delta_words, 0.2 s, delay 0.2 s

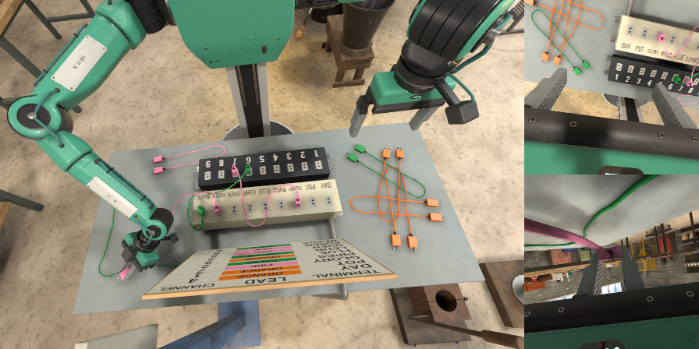R -471 769 56, -62 52 -58, 68 0 -73, 24. L 215 403 294, 0 100 0, -100 0 -9, 110. Camera 818, -6 90 44, 100 7 0

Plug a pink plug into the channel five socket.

R right 41 up 100 away 37 tipaway 8 cw 5 tipright 9 close 24 L up 1 away 2 tipaway 0
